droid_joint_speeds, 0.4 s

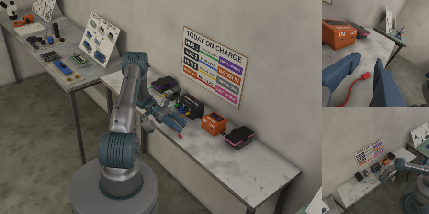R joints -62 64 91 -56 83 -28, 432 314 911, 51 -79 -34, -81 -57 11, 40. Torso joints 255. Base. Camera -171 -862 2024, 31 74 -59, 92 -38 1

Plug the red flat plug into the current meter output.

[0.13, 0.20, -0.56, 0.49, 0.44, -0.10, 0.56, 0.000, 0.000, 0.000, 0.000]
